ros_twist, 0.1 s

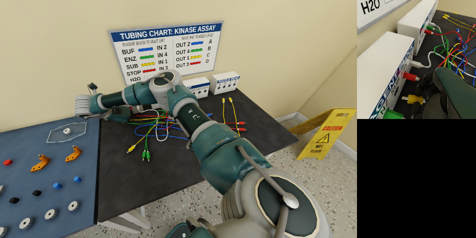R 673 -154 34, 46 -9 -89, -37 -92 -10, 1, tips 15 35 106, 19 56 108, 7 45 62, -10 44 55, -22 42 50. Base. Head -41 46. Camera 115 -55 528, 52 -45 -72, -65 -76 0

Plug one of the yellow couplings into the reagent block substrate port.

twist: {linear: {x: 0.000, y: 0.000, z: 0.000}, angular: {x: 0.00, y: 0.00, z: 0.00}}
gripper: {position: 0.000}
thumb: {thumb_x: 0.002, thumb_y: 0.024, thumb_z: -0.014}
index: {index_x: -0.001, index_y: -0.011, index_z: -0.006}
middle: {middle_x: 0.000, middle_y: 0.000, middle_z: 0.000}
ring: {ring_x: 0.000, ring_y: 0.000, ring_z: 0.000}
little: {little_x: 0.000, little_y: 0.000, little_z: 0.000}
cmd_vel: {linear: {x: 0.000, y: 0.000}, angular: {z: 0.00}}
head: {pan: 0.00, tilt: 0.00}
